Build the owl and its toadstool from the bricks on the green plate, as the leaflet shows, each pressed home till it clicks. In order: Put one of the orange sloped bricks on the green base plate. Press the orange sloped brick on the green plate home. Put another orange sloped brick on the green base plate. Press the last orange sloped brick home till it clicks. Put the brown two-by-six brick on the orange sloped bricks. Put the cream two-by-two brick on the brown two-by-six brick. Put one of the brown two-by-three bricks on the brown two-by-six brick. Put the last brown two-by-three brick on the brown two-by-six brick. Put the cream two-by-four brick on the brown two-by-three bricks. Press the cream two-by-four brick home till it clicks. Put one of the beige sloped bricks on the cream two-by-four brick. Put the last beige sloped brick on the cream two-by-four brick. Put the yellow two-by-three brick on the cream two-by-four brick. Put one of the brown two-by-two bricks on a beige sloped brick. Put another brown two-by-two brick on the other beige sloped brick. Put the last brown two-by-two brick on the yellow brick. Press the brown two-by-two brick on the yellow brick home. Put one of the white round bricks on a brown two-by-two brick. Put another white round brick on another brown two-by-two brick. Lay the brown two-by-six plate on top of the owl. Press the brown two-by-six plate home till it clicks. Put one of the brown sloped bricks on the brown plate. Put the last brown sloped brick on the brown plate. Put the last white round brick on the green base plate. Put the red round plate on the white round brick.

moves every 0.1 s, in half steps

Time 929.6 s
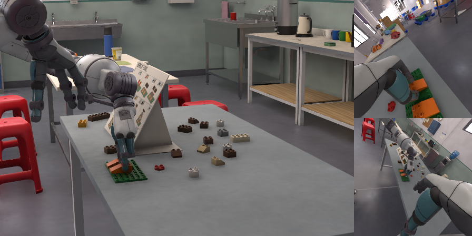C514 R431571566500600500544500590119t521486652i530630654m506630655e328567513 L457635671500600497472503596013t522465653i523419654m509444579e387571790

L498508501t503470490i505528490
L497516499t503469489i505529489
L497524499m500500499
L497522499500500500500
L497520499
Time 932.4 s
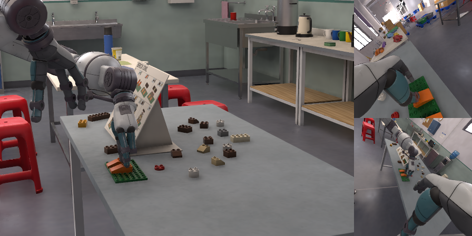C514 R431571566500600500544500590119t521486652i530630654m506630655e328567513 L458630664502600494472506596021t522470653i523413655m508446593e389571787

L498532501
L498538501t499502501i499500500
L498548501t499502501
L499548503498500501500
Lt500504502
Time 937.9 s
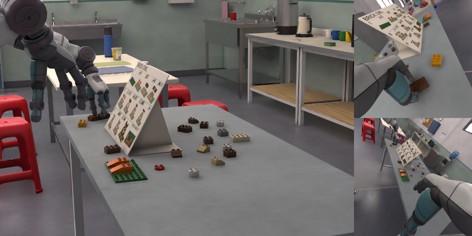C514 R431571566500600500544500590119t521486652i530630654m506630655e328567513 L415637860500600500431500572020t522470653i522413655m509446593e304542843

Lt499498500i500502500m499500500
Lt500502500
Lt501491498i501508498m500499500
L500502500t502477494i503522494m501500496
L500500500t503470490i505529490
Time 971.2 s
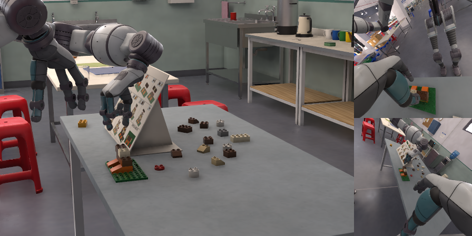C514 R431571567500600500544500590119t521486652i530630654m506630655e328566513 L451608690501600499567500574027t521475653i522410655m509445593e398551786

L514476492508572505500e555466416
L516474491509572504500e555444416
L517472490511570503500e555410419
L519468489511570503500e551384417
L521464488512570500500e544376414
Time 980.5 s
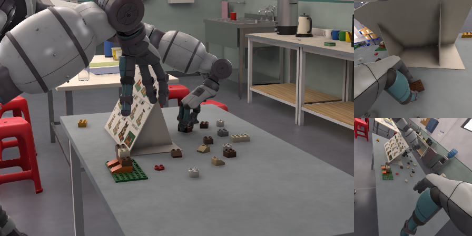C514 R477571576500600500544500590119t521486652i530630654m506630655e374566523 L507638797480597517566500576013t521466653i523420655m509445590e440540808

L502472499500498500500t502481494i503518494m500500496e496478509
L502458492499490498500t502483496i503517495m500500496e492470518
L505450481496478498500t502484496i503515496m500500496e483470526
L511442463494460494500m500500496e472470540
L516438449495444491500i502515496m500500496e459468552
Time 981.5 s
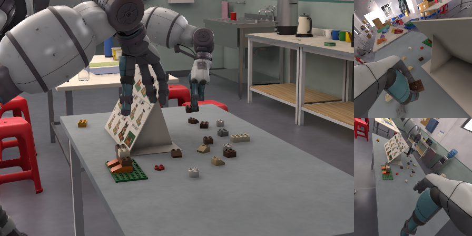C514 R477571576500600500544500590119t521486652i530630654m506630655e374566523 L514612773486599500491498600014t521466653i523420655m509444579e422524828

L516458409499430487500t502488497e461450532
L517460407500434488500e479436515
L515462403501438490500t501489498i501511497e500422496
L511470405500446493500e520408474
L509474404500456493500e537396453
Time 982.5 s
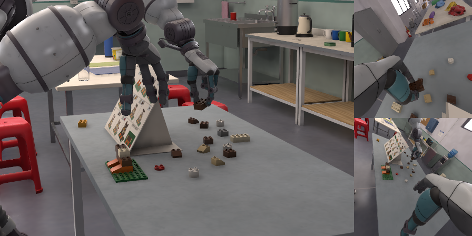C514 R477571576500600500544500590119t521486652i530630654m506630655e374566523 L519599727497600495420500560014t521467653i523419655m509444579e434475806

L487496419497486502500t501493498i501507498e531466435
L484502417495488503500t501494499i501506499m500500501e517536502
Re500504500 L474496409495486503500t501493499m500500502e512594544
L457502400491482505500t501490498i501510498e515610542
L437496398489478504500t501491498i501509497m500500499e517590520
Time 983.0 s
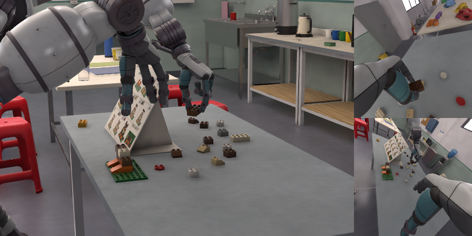C514 R477571576500600500544500590119t521486652i530630654m506630655e374566523 L513599703494599491413499549014t521466653i523419655m509444580e440485804

L421496400489474504500t501493499i501508498m500500499e515570510
L403502413490468503500t501494499i501506499e514570508
L396498429489460502500t501492498i501509498m500500501e514564501
L390502447489454502500e521564488
L386508456492452502500t501493498i501508498m500500499e529562471
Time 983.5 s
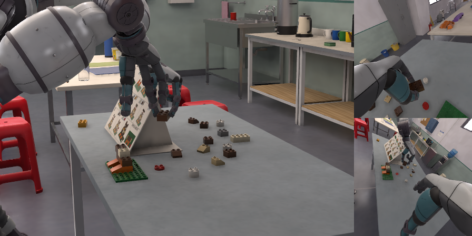C514 R477571576500600500544500590119t521486652i530630654m506630655e374566523 L485598680498598479401501514014t521467653i523419655m509444580e444503804

L384522461494450501500m500500499e540568453
L386534465494450501500t501491499i501508498e547576433
L400560473497456502500t501489498i501510497e545592427
L422578481498466501500e536598428
L450582490500478500500t501490498e521586446
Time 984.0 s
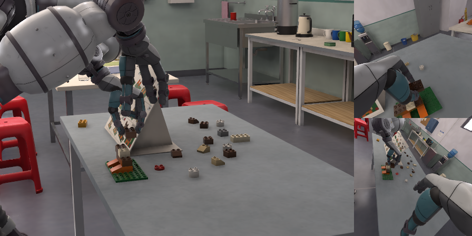C514 R477571576500600500544500590119t521486652i530630654m506630655e374566523 L460611672507596474403500476014t521467653i523420655m509444579e454525789

L473576497501488502500e509566467
L491548501t501489497i501511497e503534485
Lt501488497
Li502511497
Lt501487497i502513497
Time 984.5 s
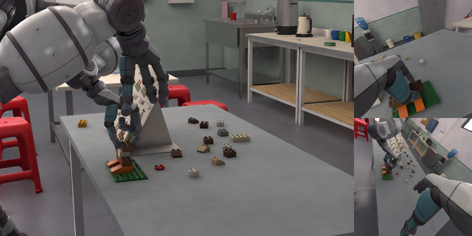C514 R477571576500600500544500590119t521486652i530630654m506630655e374566523 L459619672507596475404500473014t521466653i523420655m509444579e455534785

L500502500t501486497
L499510503
L500520507498498501500t502487497
L500526507t502489498i502512497
L499526505t501490498i501510497
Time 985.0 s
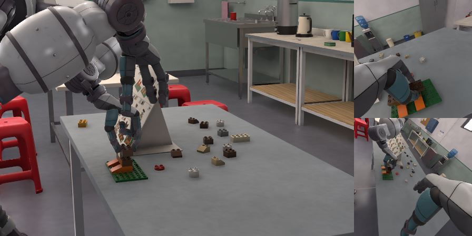C514 R477571576500600500544500590119t521486652i530630654m506630655e374566523 L458623673507596474404499472014t521466653i523419655m509444579e454537786

L499522503t501491498i501510498e499510498
L499516503t501491498i501509498
L497510502
L496506500t501492498i501508498
L500502500t501493498
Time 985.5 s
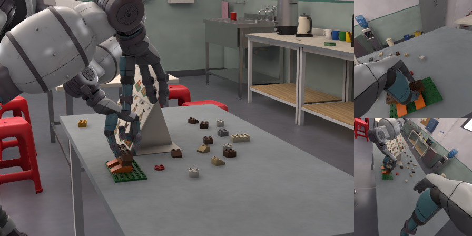C514 R477571576500600500544500590119t521486652i530630654m506630655e374566523 L458626674507596474404499472014t521466653i523419655m509444579e454539786

L506502499t501493499
L505502501t501491498i501509498
L501502506t501487497i502512497
L499504505t502478494i504521494m500500502
L497506499t503468489i505531488m500500501
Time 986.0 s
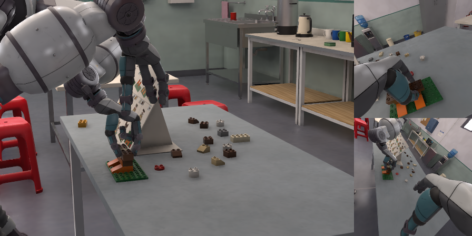C514 R477571576500600500544500590119t521486652i530630654m506630655e374566523 L459626674507596474404499472014t522466653i524420655m509445580e454539787

L498512497i505531488
L499520498m500500499e500510493
L499526498e500512493
L499528498e500516493
L499530498e499518494
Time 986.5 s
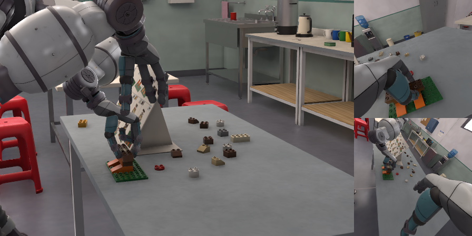C514 R477571576500600500544500590119t521486652i530630654m506630655e374566523 L458627674508596474404500472012t522465653i524420655m509445579e454540786

L499528498501500502500
hold
hold
L501516497t502474492i504527490
L501510497t501489497i502512497
L501508497t500501500i500501500
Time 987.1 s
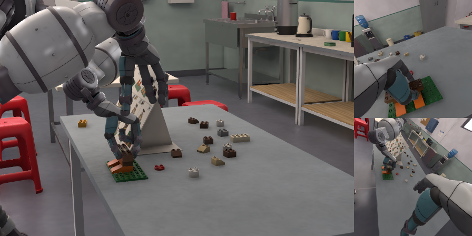C514 R477571576500600500544500590119t521486652i530630654m506630655e374566523 L458628674508596474404500472013t522465653i524419655m509445579e454540786

L501504497i500499500
L499502498
Lt501500500
L500498500t500502500i500499500
Lt500506500i499494500m500501503
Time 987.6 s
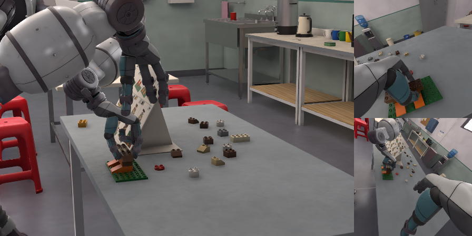C514 R477571576500600500544500590119t521486652i530630654m506630655e374566523 L458628674507596474404500472017t522467653i524417655m509445579e454540786

Lt500507500i499494499m500501507
L500498500t500503500m500500507
L500492500i499499500m500500508
L501482502t499502500i499498500m500500506e503484501
L509462504m500500505e502466508
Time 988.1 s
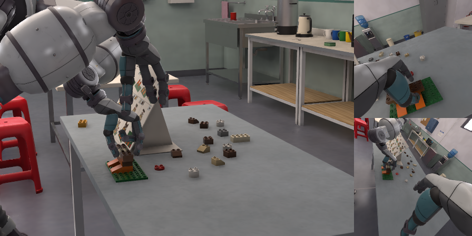C514 R477571576500600500544500590119t521486652i530630654m506630655e374566523 L459625674507596474404500472025t521474653i522410654m509446591e454539786

L525446511500502500500i500499500e499448522
L556442525502506499500e488430547
L586452540502510499500e475426564
L608464553501508502500e467430566
L614480556501506502500e468446556
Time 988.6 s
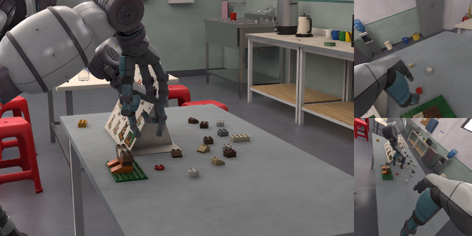C514 R477571576500600500544500590119t521486652i530630654m506630655e374566523 L478613683505597475403500477027t521475653i522409655m509446593e450522797

L617486557503498501500e475460540
L616490559504490500500e484470524
L611492562505478501500e493478509
L603494569508466502500e502486496
L595494574510454501500e509492488
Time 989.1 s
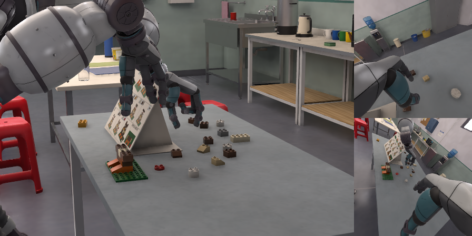C514 R477571576500600500544500590119t521486652i530630654m506630655e374566523 L505611699507598480407499464027t521475653i522409655m509446593e446514803

L585498578511448503500e514498480
L577500580509442504500e515502477
L571502581509438504500e517506474
L568508583509436507500e520514467
L566514584509436507500e520520467
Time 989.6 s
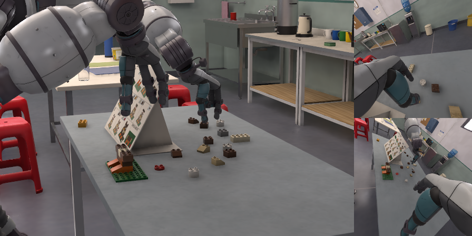C514 R477571576500600500544500590119t521486652i530630654m506630655e374566523 L525611721509599491438499422027t521475653i522409655m509446593e450516797

L563518584509436507500e522526462
L559528584507436508500e522534459
L559538584504436507500e521544457
L558544582504438507500e521552453
L552552576504442507500e523556445
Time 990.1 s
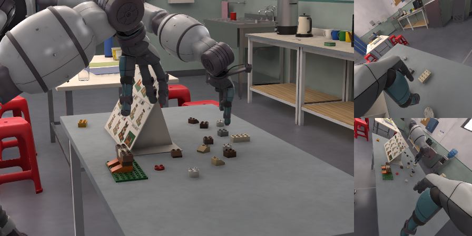C514 R477571576500600500544500590119t521486652i530630654m506630655e374566523 L543620746503600499496499400027t521475653i522409655m509446593e455525787

L545554569504448507500e522556438
L536552553503458505500e518552443
L527540538501468502500e513540451
L512526521503482501500e506526471
hold
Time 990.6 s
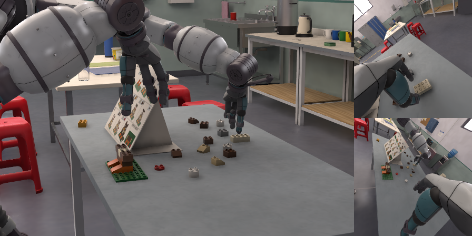C514 R478571576500600500544500590119t521486652i530630654m506630655e374566523 L550629757500600500525500403027t521475653i522409655m509446593e459536775

L498504501502500499500
hold
L503502501
L511516503
L520528507t500499500i500501500
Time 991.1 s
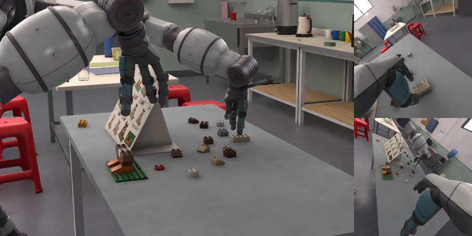C514 R477571576500600500544500590119t521486652i530630654m506630655e374566523 L551631758500600500525500403027t521475653i522409655m509446593e459538774

L520532507t501500500i499500500
L516526504t501492499i501507499m500500499
L511518503t500500501i500501500m500500501
L504514500t499498501i500503501m500500501
L500510500t499498501i500502501
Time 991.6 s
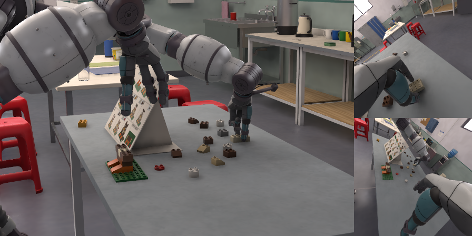C514 R477571576500600500544500590119t521486652i530630654m506630655e374566523 L554637758500600500525500403023t521472653i522412655m509446593e460543767

Lt500495500i501505500
Lt500494500i501507500
Lt500495500
Lt501493498i501507498m500500499
Lt501485496i502515496m500501496
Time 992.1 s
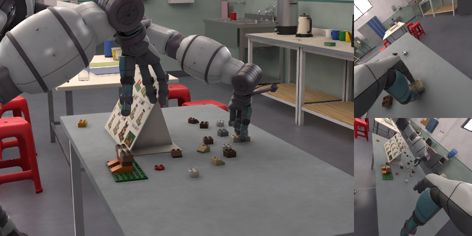C514 R477571576500600500544500590119t521486652i530630654m506630655e374566523 L554637758500600500525500403014t521466653i523419655m509446593e460543768

L498488501t502482494i503518494
L497472499499502498500t502481495i503518495m500500496
L492456491499508498500i503518494m500500496e498462529
L482452478500514500500t502480495i502520494m500500496
L466450455500528500500t502481495i502519494m500500496
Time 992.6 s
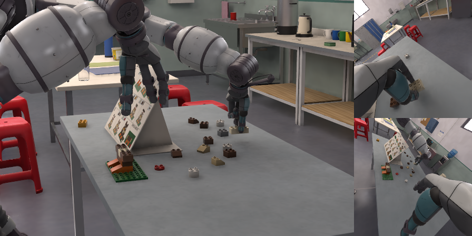C514 R477571576500600500544500590119t521486652i530630654m506630655e374566523 L552628755501600500517500402012t521465653i523419654m509446586e459536773

L447462434499542503500
L437468421499552503500t502482495i503518495m500500496e486452555
L435476417500556500500e485454546
L433482414498556501500i503517495m500500497e489462532
L433482414499556503500t502483495m500499498e489464525
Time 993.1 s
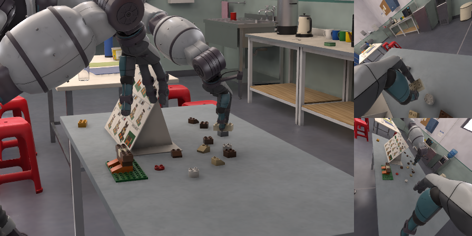C514 R477571576500600500544500590119t521486652i530630654m506630655e374566523 L535621734501600500469501405012t521465653i524419655m509446580e456525786

L431486415499556503500e492470518
L432486412499558503500t502484496i502516495m500498498e495472515
L435482413498558501500e496470509
L433484414498556501500e498474504
L433482414498556501500t502482495i502518495e498474501
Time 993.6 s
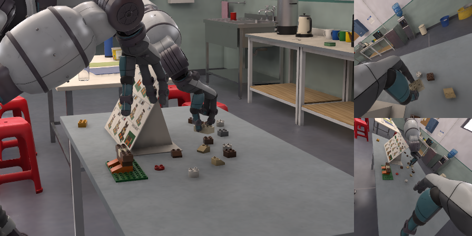C514 R477571576500600500544500590119t521486652i530630654m506630655e374566523 L519617713501600501429501429014t521465653i523419654m509444578e454517789

L433486414499556503500e501478497
L437486421499552503500e501480495
L445486426498548501500e501480495
L455490439498540501500e501486495
L464492454498530501500e501490495
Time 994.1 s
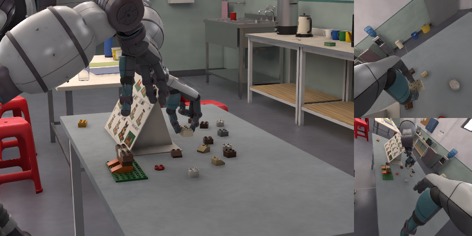C514 R477571576500600500544500590119t521486652i530630654m506630655e374566523 L503613693501600501405501468014t521465653i523419655m509444578e455511787

L481496476498516501500t502483496i503517495
L495500491498506501500
hold
hold
Lt502484496i502515496 B499500500
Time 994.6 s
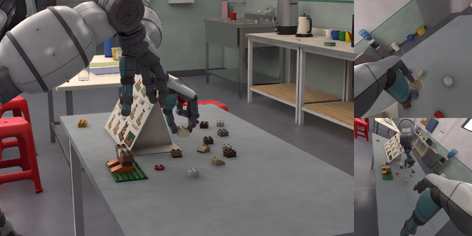C514 R477571576500600500544500590119t521486652i530630654m506630655e374566523 L501613690500600500403500475014t521465653i524419655m509444578e455511787

Lt502485496 B492500500
L500498500 B479500500
B464500500
B452501500
B443501500
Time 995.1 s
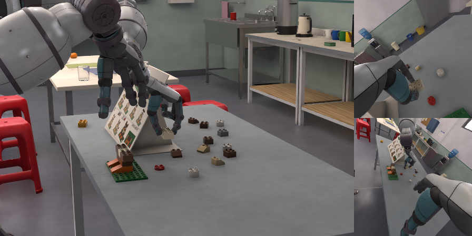C514 R462571572500600500544500590119t521486652i530630654m506630655e362566519 L486613686500600500403500475014t521465653i523419655m509444578e442511784

B439501500
B441500500
B447500500
Lt502486496i502514496 B456501500
B469501500
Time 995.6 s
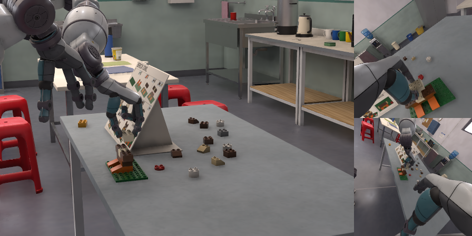C514 R433571564501600500544500590119t521486652i530630654m506630655e333566512 L457612678501600500403501475014t521465653i523419655m509444578e414511776

B484500500
Lt502484496i502516495
Lt502483496i502517495
hold
Lt503481495i503518495
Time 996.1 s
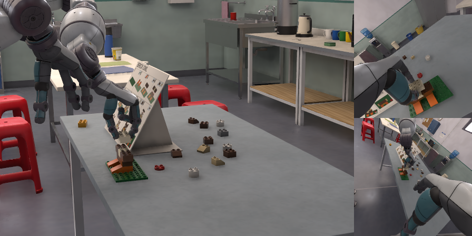C514 R433571564500600500544500590119t521486652i530630654m506630655e329566511 L457613678500600500403500475014t521466653i523419654m509444578e410511775

hold
Lt503482495i503517495
hold
hold
Lt502483496i502517495
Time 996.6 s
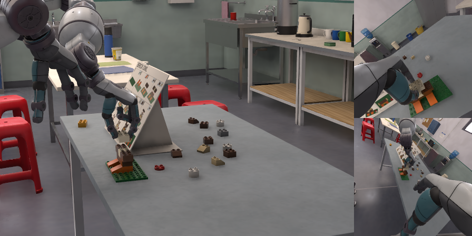C514 R432571564500600500544500590119t521486652i530630654m506630655e329566511 L456613678500600500403500475014t522465653i524419655m509444578e410511775

hold
L499504503
L498520513500498500500
L499534522500496500500
L500526516500496500500t502484496i503515496
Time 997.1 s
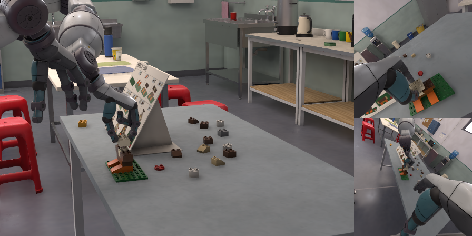C514 R432571564500600500544500590119t521486652i530630654m506630655e329566511 L456617681500600500404500473014t522465653i523419655m509444578e409513776

Lt501485496i502515496
L500500500
hold
hold
hold
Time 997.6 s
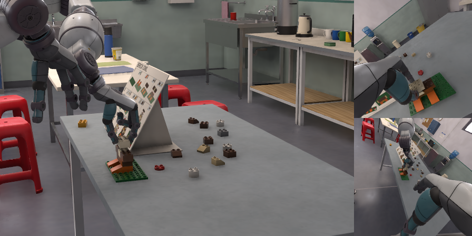C514 R432571564500600500544500590119t521486652i530630654m506630655e329566511 L456618681500600500404500473014t521465653i523419655m509444578e409514776

L503506501
L502512499501498497500
L500514500e504506491
L499512498
L499508498
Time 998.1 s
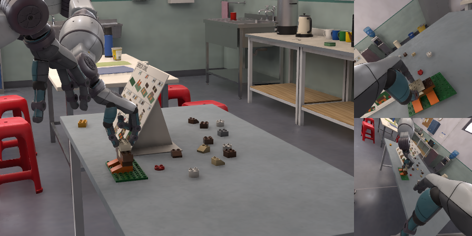C514 R432571564500600500544500590119t521486652i530630654m506630655e329566511 L456620681502600500404502472014t521465653i523419655m509444578e410516775

L496506498
L498502501
L500504504
L504504502
L506504499t503482495i503518495m500501501
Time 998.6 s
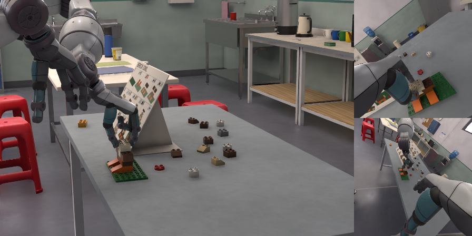C514 R432571564500600500544500590119t521486652i530630654m506630655e329566511 L456621681502600500404502472014t521465653i523419655m509444578e410516775

L503504498t504472491i505527490
L497508499t504471490i505528489
L496514500t504469490i505530489
L497520499
L498520501
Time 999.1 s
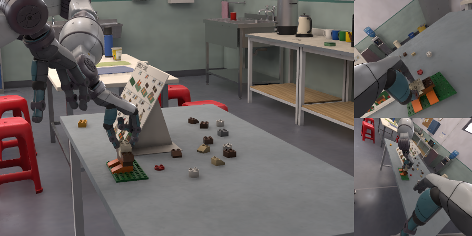C514 R432571564500600500544500590119t521486652i530630654m506630655e329566511 L456621681502600500404502472012t522464653i524419654m509445579e410517775

L498520501
hold
hold
L498512501t502477493i503523493
L498506501t501492498i501508498e502496496
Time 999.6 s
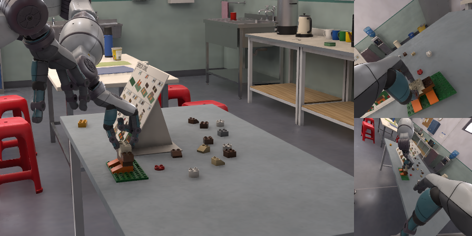C514 R432571564500600500544500590119t521486652i530630654m506630655e329566511 L456622681502600500404502472012t522464653i524419655m509445579e410518775

L498504501t500501500i501500500
L498502501i500499500
L500500500t500501500
L500498500t500501500
Lt500503500i500498500
Lt500504500i499497500
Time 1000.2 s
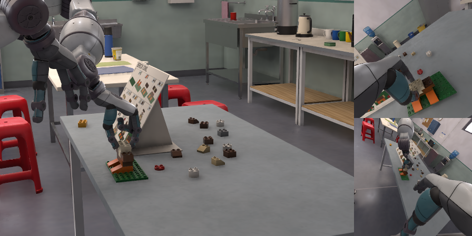C514 R432571564500600500544500590119t521486652i530630654m506630655e329566511 L456622681502600500404502472016t522467653i524416655m509445579e410517775

Lt500503500
L500498500t500502500m500501506
L500492500m500502509
L500484500m500501509
L500476500m500500507
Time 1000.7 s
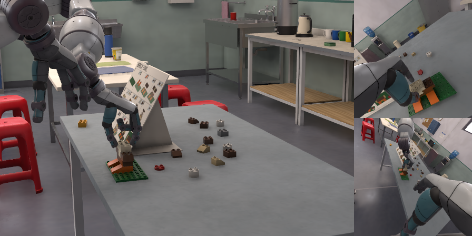C514 R432571564500600500544500590119t521486652i530630654m506630655e329566511 L456620681502600500404502472020t521471653i523414655m509447588e410516776

L500470500
L511474503501500497500i499499500e498478501
L523484507501500495500m499499502
L530494508503500494500
L528500509503500494500
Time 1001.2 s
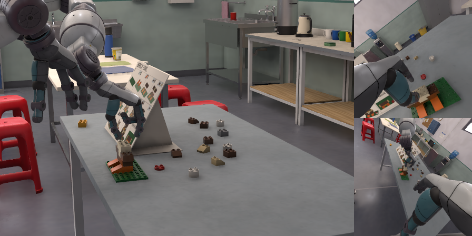C514 R432571564500600500544500590119t521486652i530630654m506630655e329566511 L460614682505600501404505472021t521471653i522413655m508446593e409512776

L517508506
L506516503
L500526500e503514494
L499532498e505516492
L499534498e503520494
